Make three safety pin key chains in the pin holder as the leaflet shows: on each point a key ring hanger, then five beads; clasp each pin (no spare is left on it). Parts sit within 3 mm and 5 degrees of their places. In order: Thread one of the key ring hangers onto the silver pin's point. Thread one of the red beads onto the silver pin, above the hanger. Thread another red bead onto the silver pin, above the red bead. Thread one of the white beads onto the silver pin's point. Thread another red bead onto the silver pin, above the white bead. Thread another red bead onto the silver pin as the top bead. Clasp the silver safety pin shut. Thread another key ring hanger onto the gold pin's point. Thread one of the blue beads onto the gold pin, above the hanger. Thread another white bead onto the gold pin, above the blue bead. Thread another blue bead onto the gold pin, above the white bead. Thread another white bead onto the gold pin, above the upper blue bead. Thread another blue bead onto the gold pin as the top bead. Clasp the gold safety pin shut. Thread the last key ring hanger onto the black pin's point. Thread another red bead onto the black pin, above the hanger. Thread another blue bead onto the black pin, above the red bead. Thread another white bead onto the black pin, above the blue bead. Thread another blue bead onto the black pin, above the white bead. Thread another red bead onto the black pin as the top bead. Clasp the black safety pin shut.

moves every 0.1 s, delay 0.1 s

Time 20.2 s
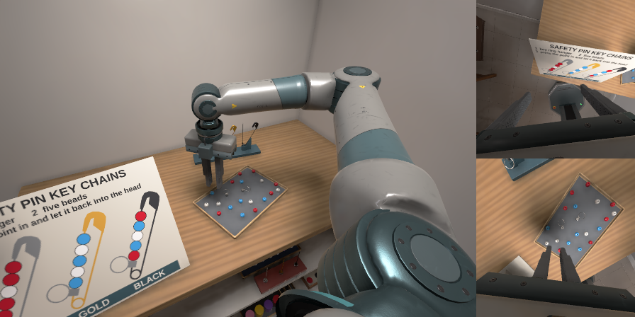C537 R483622371500600501594500466022e568548377 L399559288500600500567500574128e364504212 E452537

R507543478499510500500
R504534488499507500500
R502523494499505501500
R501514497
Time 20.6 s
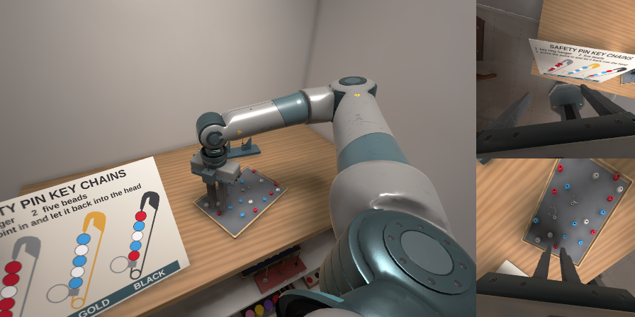C537 R485634366500600500591500458022e568552377 L399559288500600500567500574128e364505211 E452537

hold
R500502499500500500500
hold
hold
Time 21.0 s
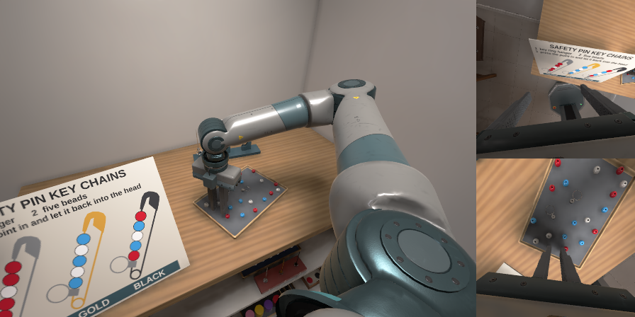C537 R485636366500600500590500456022e568553378 L399559288500600500567500574128e364504211 E452537

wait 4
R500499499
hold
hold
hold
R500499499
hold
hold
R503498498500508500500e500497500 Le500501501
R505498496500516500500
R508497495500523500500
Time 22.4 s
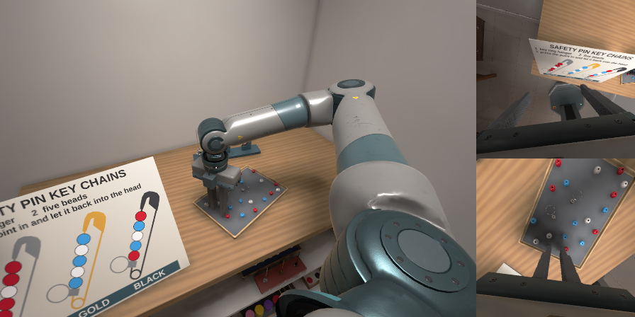C537 R485637366500600500589500455022e568553377 L399559288500600500567500574128e364504211 E452537

R509497495501526500500
R510497496501527500500
R509497496500527500500
R509497495500526500500
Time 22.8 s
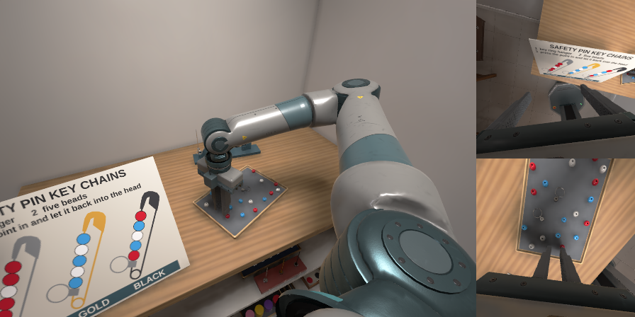C537 R488636365500600500574500433022e571553377 L399559288500600500567500574128e364504211 E452537

R509497495500526500500
R509499495500526500500
R508501496500525500500
R505503497500518500500
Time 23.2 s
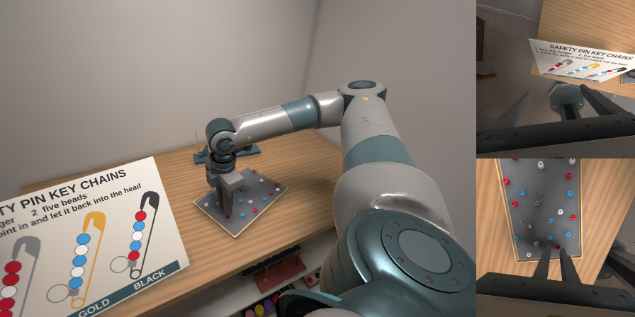C537 R491635364500600500552500415022e574553376 L399559288500600500567500574128e364504211 E452537

hold
R501502498500504500500
R500500499
hold
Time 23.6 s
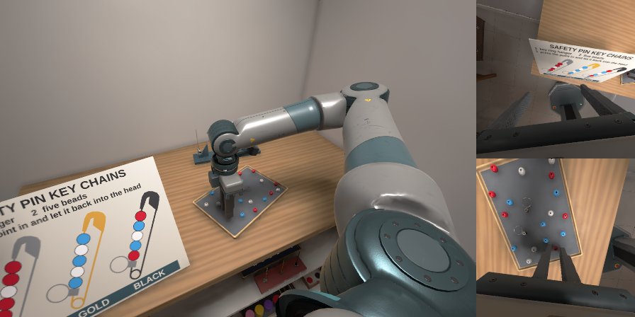C537 R492637363500600500538500407022e575554375 L399559288500600500567500574128e364504211 E452537

hold
hold
R500507499e496500503
R500514499e495501502
R500517499
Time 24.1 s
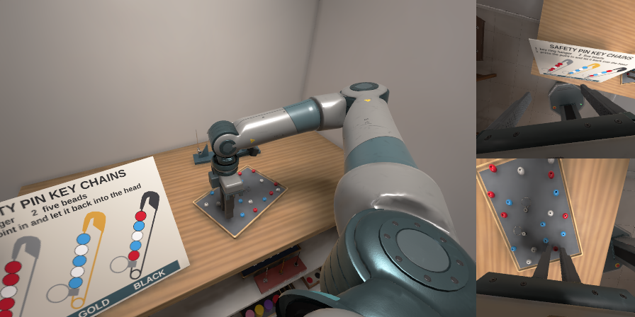C537 R492638364500600500537500407022e575554375 L399559288500600500567500574128e364504211 E452537

R500514499
hold
R500503498
hold
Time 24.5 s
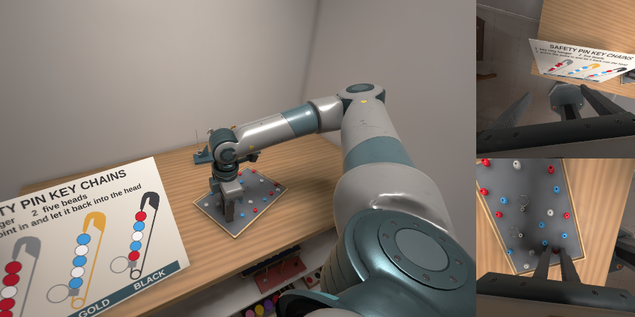C537 R492642364500600500537500407022e574555376 L399559288500600500567500574128e364504211 E452537

hold
hold
R500499499500500500489
hold
hold
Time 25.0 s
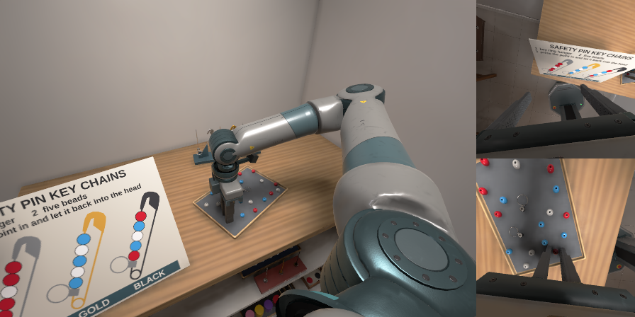C537 R492643364500600500537500407013e574555376 L399559288500600500567500574128e364504211 E452537

hold
R500494499
R501485499
R500471500
R498456503501501500500
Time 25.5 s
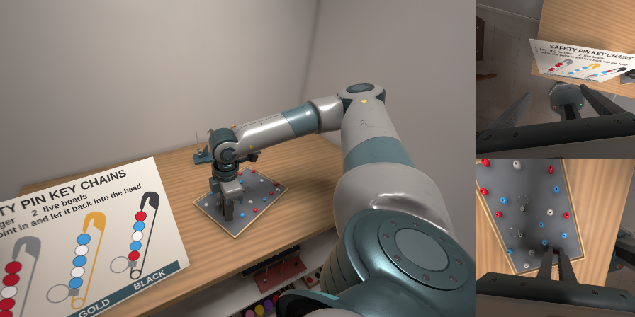C537 R492641364500600500537500407013e574555375 L399559288500600500567500574128e364504211 E452537

R495445510
R491439520
R486441532500502499500e490478503
R481448543
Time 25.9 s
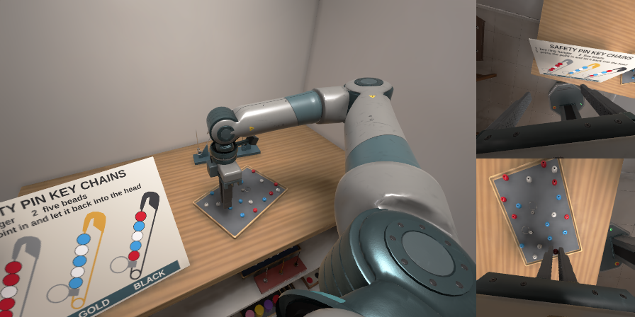C537 R491626367500600501537501407013e575551375 L399559288500600500567500574128e364504212 E452537

R477456552500502499500
R475462557500502500500
R474466560500503500500
R473469561501503500500
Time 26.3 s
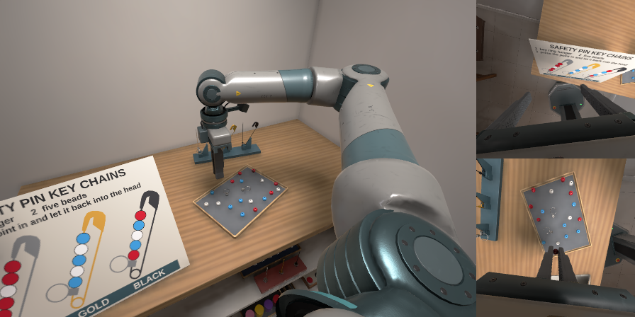C537 R484611382500600500535499406013e569544377 L399558288500600500567500574128e365504211 E452537

R473472563501503500500
R472474563e456485507
R472476564502502500500
R472478565502502500500
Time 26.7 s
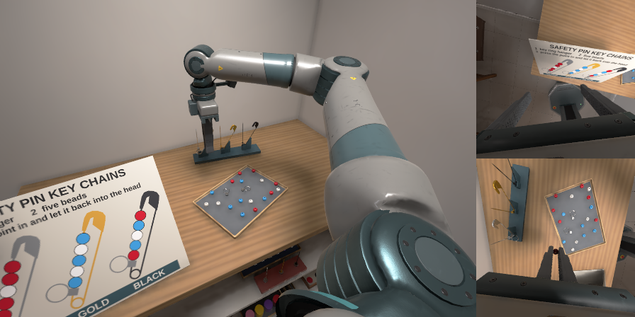C537 R476602402500600498532498405013e557541379 L399558288500600500567500574128e365504211 E452537

R472481565502503500500
R473485564
R474490560502502500500
R477498553
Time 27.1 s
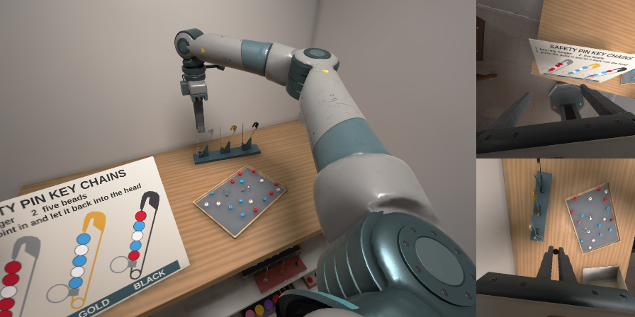C537 R467595423500600498529498404013e540537381 L399559288500600500567500574128e365504211 E452537

R482506542
R489513528502501500500
R494514515
R498512506
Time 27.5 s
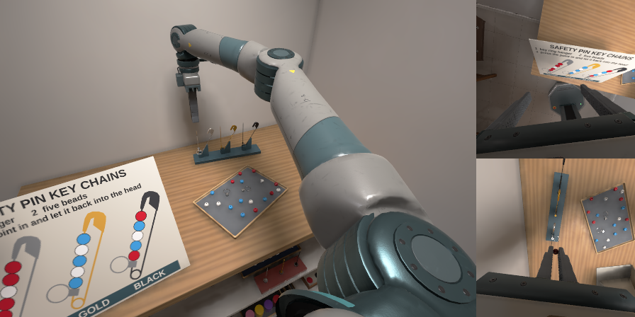C537 R461596438500600498528498404013e522537379 L399559288500600500567500574128e365504211 E452537

R500507501
hold
hold
R500499498501500500500
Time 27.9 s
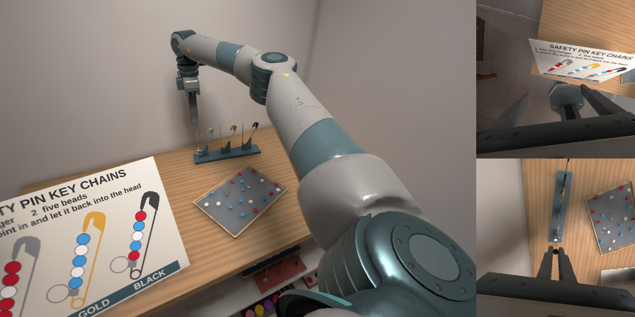C537 R460599439500600499528500404013e521539379 L399559288500600500568500574128e365504211 E452537

hold
hold
hold
hold
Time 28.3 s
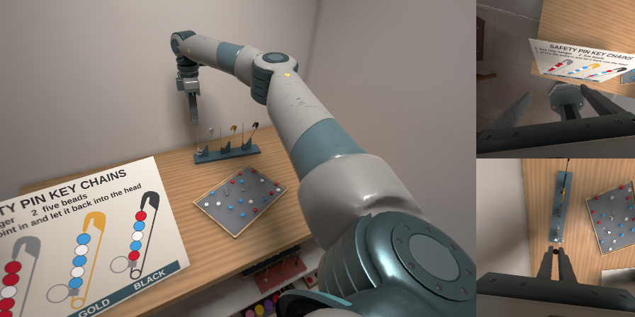C537 R460600439500600500528500404013e521539380 L399559288500600500567500574128e365504211 E452537

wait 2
R501506498
R501513498
R501517499
R500516499
R500514499
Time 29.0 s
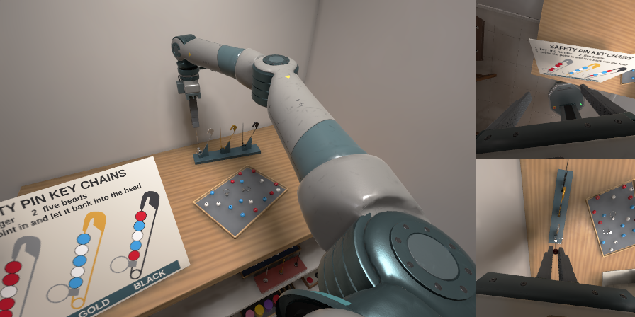C537 R460603440500600500528500404013e522541380 L399559288500600500567500574128e365504211 E452537

R500514498
R500520498
R500526498
R500532498
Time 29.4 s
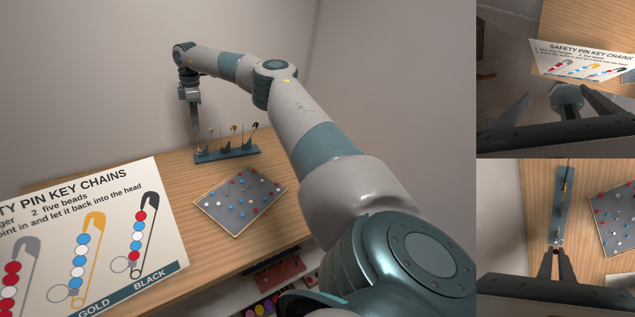C537 R460608440500600500528500404013e522544380 L399559288500600500567500574128e365504211 E452537

R500535498
R500536498
R500535498
R501527498
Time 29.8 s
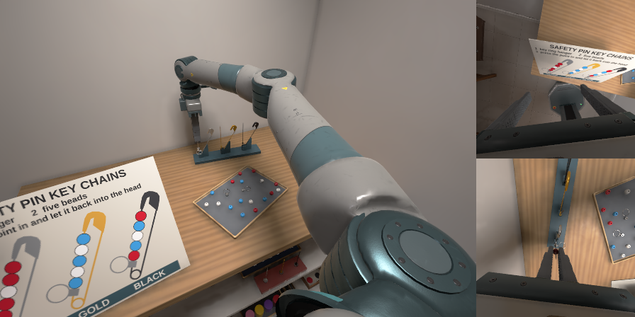C537 R460619440500600500528500404013e522549381 L399559288500600500567500574128e365504211 E452537

R501519498
R500509498
hold
R500500498
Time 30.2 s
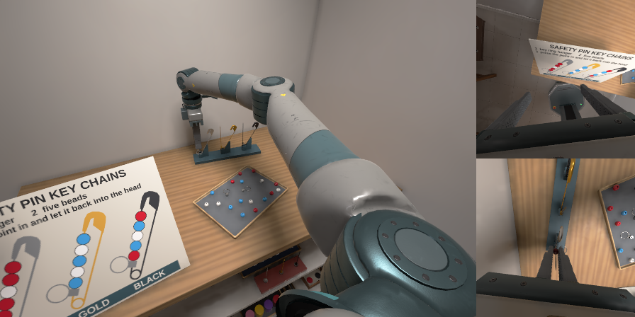C537 R460627439500600500528500404013e522553381 L399559288500600500567500574128e365504211 E452537

hold
hold
R501498499500500500508
hold
hold
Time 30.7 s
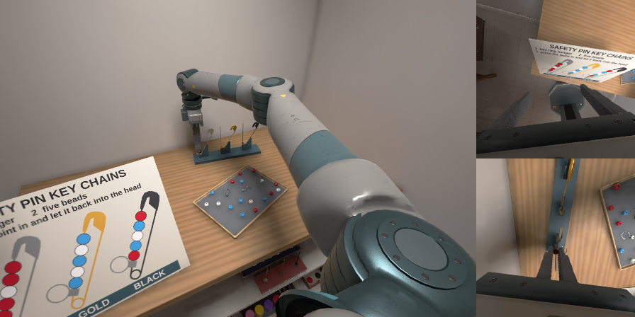C537 R460628440500600500528500404021e522553381 L399559288500600500567500574128e365504211 E452537

hold
R500493498
R500485498
R500471498
R500458498
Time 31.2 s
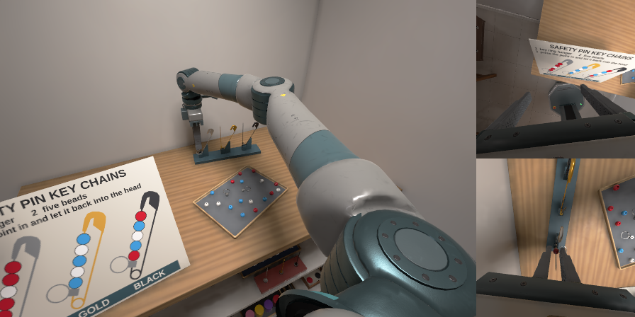C537 R460626440500600500528500404021e522552381 L399559288500600500567500574128e365504211 E452537

R500448498
R500443498
R505443493500501500500e499471498
R512447486500503500500
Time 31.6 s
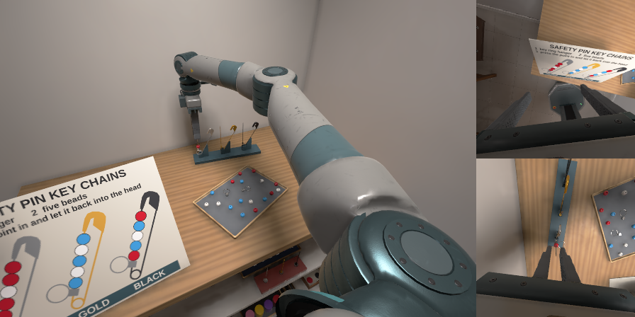C537 R460612440500600500528500404021e522546381 L399559288500600500567500574128e365504211 E452537

R523462475500506499500
R534483465500510500500
R541505458500513500500
R544519456499517500500
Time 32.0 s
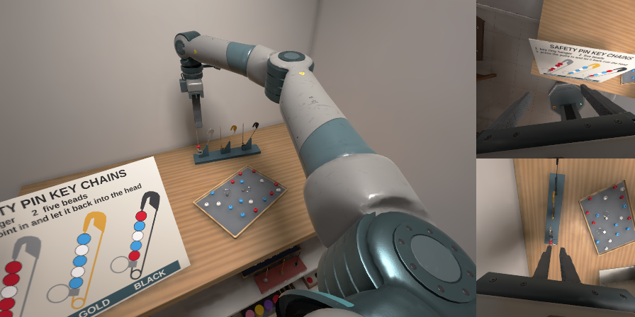C537 R465599434500600501523501403021e533539381 L399559288500600500567500574128e365504211 E452537

R543526455499520500500
R542530455499522500500
R541533456499524500500e554515492
R540536457499524500500e548514491
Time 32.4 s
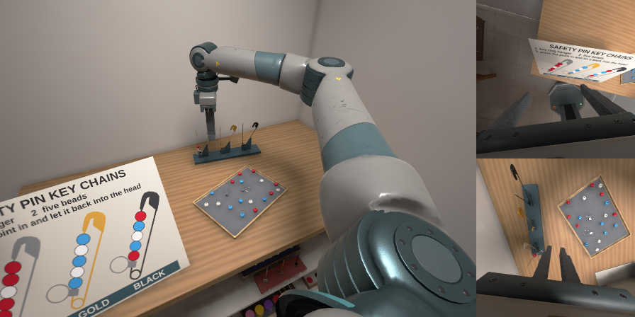C537 R480607419500600501500501400021e559544379 L399559288500600500567500574128e364504211 E452537

R537541460499524500500
R533546464499523500500
R526549471499521500500
R518549480499519500500
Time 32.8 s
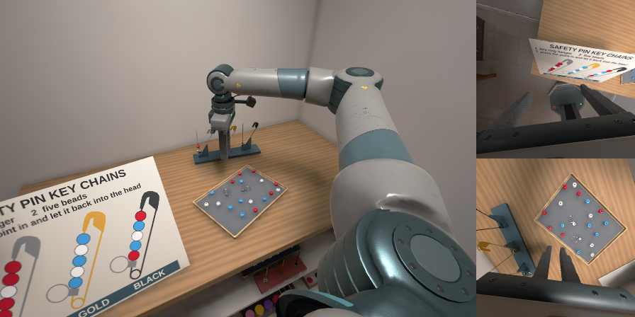C537 R490618408500600501477501403021e570547377 L399559288500600500567500574128e364504211 E452537

R511543488499515500500
R506534493499511500500
R502522496499507500500
R500513498500504501500
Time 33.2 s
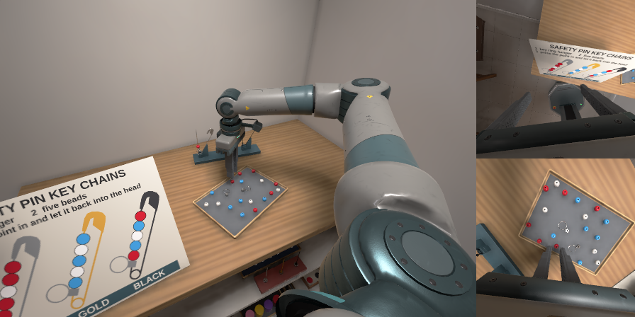C537 R495633403501600500459500409021e574552375 L399559288500600500567500574128e364504211 E452537

hold
R500502499
hold
hold
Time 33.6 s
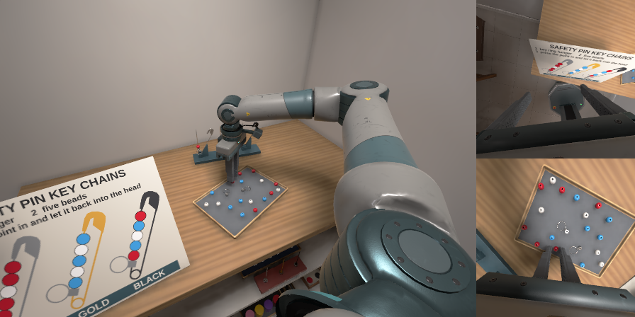C537 R495637403500600500456500410021e574553375 L399559288500600500567500574128e364504211 E452537

hold
hold
R500506498
R500513498
R500516498
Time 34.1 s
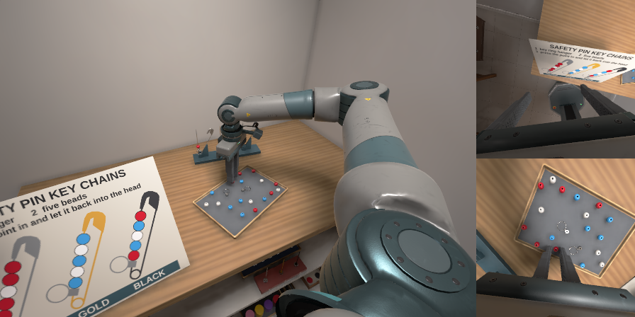C537 R495638403500600500456500410021e575554375 L399559288500600500567500574128e364504211 E452537

R500513498
hold
R500503498
hold
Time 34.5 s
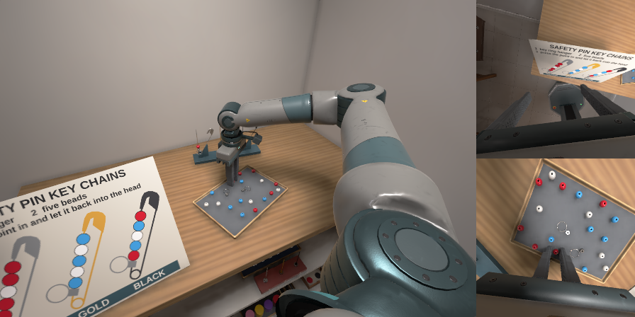C537 R495642403500600500456500410021e574555375 L399559288500600500567500574128e364504211 E452537

hold
R500499499
R500498499500500500490
hold
hold
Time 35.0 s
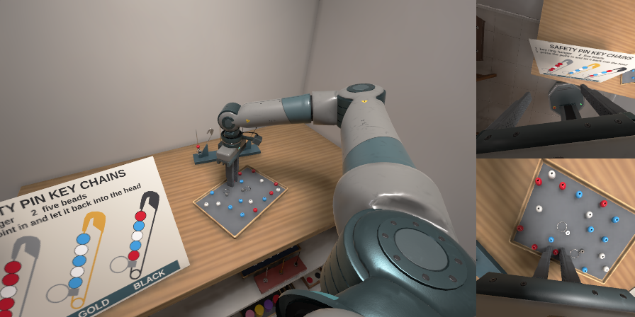C537 R495642403500600500456500410014e574555375 L399559288500600500567500574128e364504211 E452537

hold
R500494499
R500485499500498500500
R499471500500495500500e498490500
R498456501500492500500e499485500
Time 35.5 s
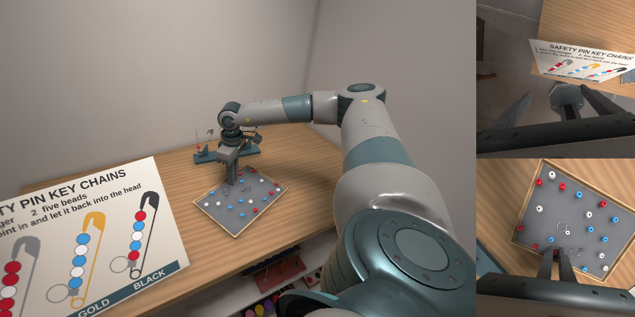C537 R495640403500600500457500410014e574554375 L399559288500600500567500574128e364504211 E452537

R494444505500489500500
R489439510500486499500
R481440517500484499500
R473445525500481499500
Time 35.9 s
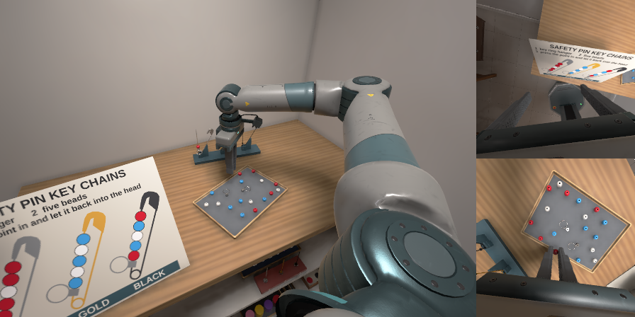C537 R493624405500600500469500405014e572549376 L399559288500600500567500574128e364504211 E452537

R468451532500480500500
R464455536500479500500
R462459538501479500500e443480510
R460462539501479500500
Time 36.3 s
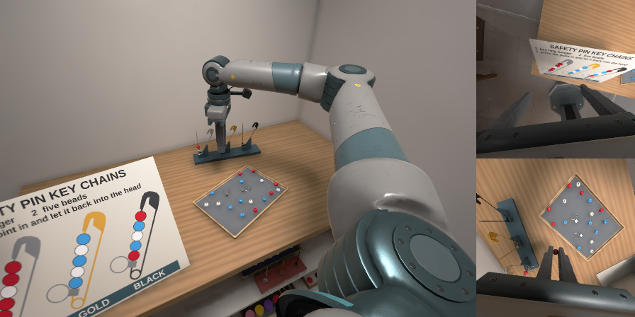C537 R483608416500600499490499400014e558543379 L399559288500600500567500574128e364504211 E452537

R458467541501479500500
R457470543501480500500
R458478542501482500500
R462488539501485500500
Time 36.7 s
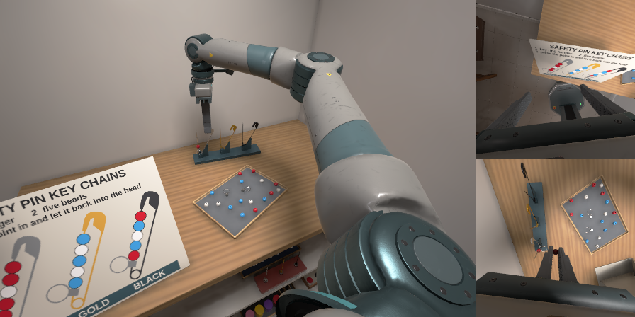C537 R471599427500600499510499401014e542539381 L399559288500600500567500574128e365504211 E452537

R470499530502488500500
R480508519502491500500
R490511509
R497509504
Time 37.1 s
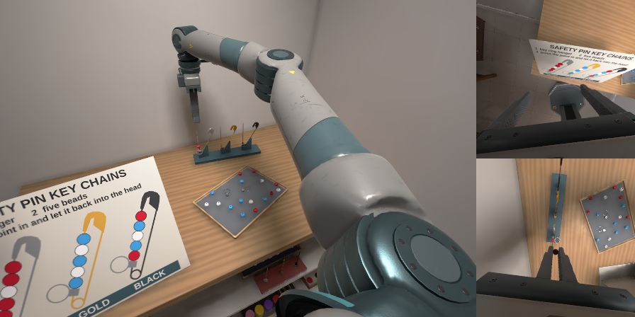C537 R461597439500600499526499403014e521539379 L399559288500600500567500574128e365504211 E452537

R500505501
hold
hold
hold
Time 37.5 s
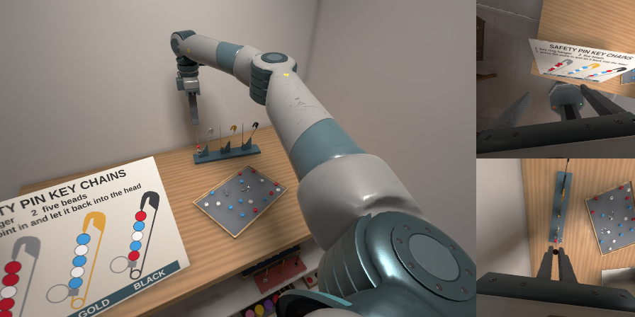C537 R460600440500600500527500404014e521539380 L399559288500600500568500574128e365504211 E452537

hold
hold
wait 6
R500506497
R500512497
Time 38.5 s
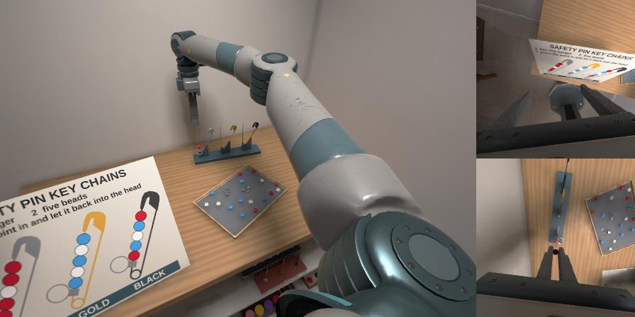C537 R460600440500600500527500404014e521540380 L399559288500600500567500574128e365504211 E452537

R501516497
R500515498
R500514498
R500514498
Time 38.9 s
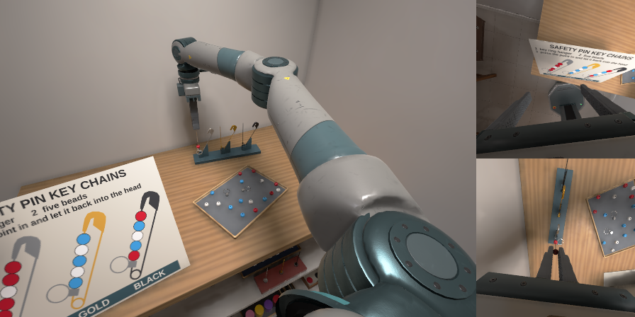C537 R460605439500600500527500404014e522542380 L399559288500600500567500574128e365504211 E452537

R500518498
R500522498
R500526498
R501528498
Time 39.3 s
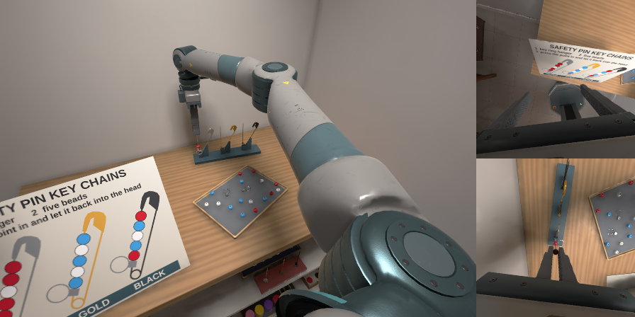C537 R460611439500600500527500404014e522544380 L399559288500600500567500574128e365504211 E452537

R500529498
R500527498
R500523498
R500516498
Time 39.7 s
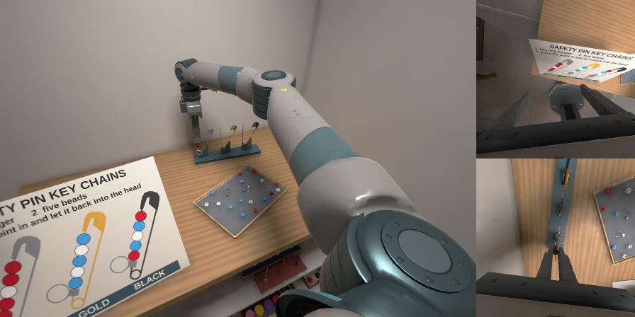C537 R460621439500600500527500404014e522550381 L399559288500600500567500574128e365504211 E452537

hold
hold
hold
hold
R500499499500500500507
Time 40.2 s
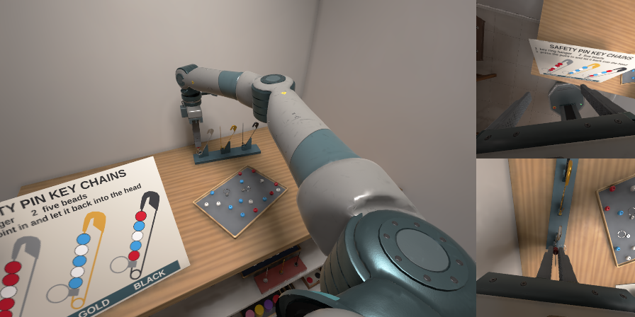C537 R460624439500600500527500404014e522551381 L399559288500600500567500574128e365504211 E452537

hold
hold
R500498498
R501493498
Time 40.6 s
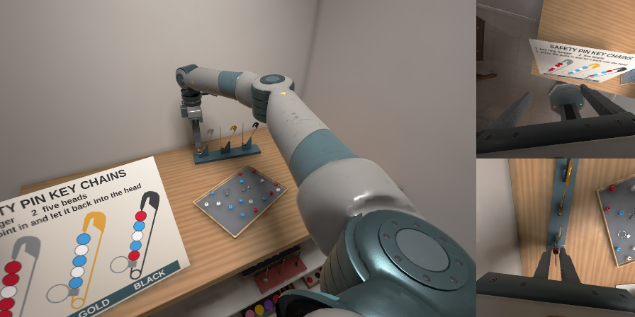C537 R460624440500600500527500404021e522552381 L399559288500600500567500574128e365504211 E452537

R501484498
R501473498
R500463498
R500456498
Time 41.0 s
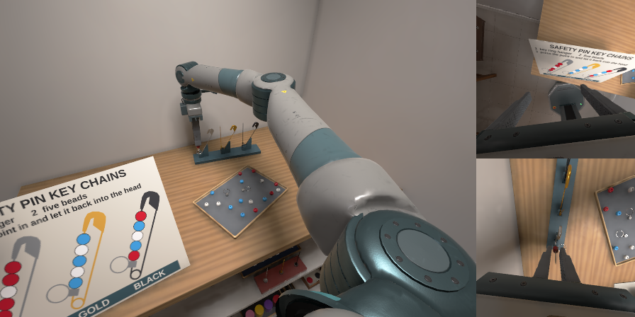C537 R460619439500600500527500404021e522549381 L399559288500600500567500574128e365504211 E452537

R500453498
R502451494e497475496
R505451486
R510459473
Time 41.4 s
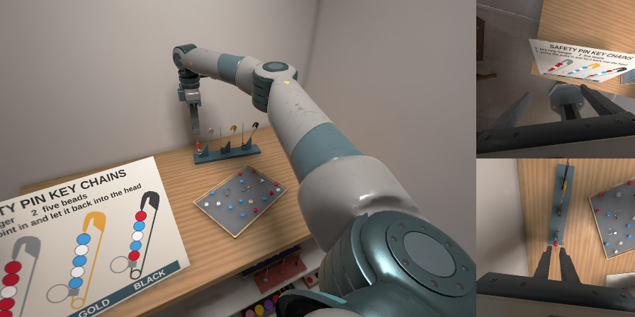C537 R460607439500600500527500404021e522543380 L399559288500600500567500574128e365504211 E452537

R516475458
R522494446
R525509438
R526517434
